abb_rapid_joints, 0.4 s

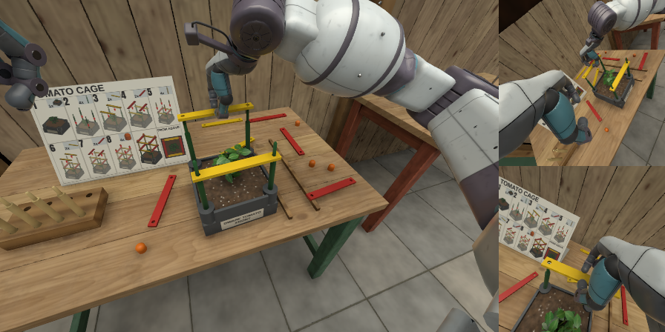R joints 113 61 -59 128 62 -91 75, 686 -223 248, 7 16 -98, 97 -22 3, 9, tips 24 36 133, 26 75 136, 9 56 78. L joints 140 53 -62 131 99 -83 39, 520 77 395, 0 0 -100, -71 70 0, 23, tips 24 -28 133, 25 -89 135, 9 -54 93. Torso joints 279. Base. Head -32 43. Camera 248 -45 493, 62 -39 -68, -53 -85 0
T_ROB_R: MoveAbsJ [113.3,61.5,-58.7,127.7,61.8,-90.7,75.3], vmax, fine, tool0;
T_ROB_R: g_MoveTo 8.6;
T_ROB_R: Set_thumb [24.1,36.4,133.3];
T_ROB_R: Set_index [26.5,75.0,135.7];
T_ROB_R: Set_middle [8.9,55.9,78.5];
T_ROB_L: MoveAbsJ [139.5,53.1,-62.4,131.3,99.2,-83.0,39.1], vmax, fine, tool0;
T_ROB_L: g_MoveTo 23.3;
T_ROB_L: Set_thumb [24.3,-27.9,133.3];
T_ROB_L: Set_index [24.9,-88.9,135.0];
T_ROB_L: Set_middle [8.5,-54.4,92.8];
Set_torso [279.4];
Set_base [0.0,0.0,0.0];
Set_head [-32.3,43.2];

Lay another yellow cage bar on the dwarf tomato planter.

T_ROB_R: MoveAbsJ [112.6,61.7,-58.8,127.9,61.2,-90.2,75.5], vmax, fine, tool0;
T_ROB_R: g_MoveTo 0.0;
T_ROB_R: Set_thumb [25.5,47.5,128.8];
T_ROB_R: Set_index [28.3,64.1,130.4];
T_ROB_R: Set_middle [8.9,56.0,78.4];
T_ROB_L: g_MoveTo 23.6;
T_ROB_L: Set_index [24.7,-89.7,134.7];
T_ROB_L: Set_middle [8.6,-54.8,92.3];
Set_head [-32.1,43.1];
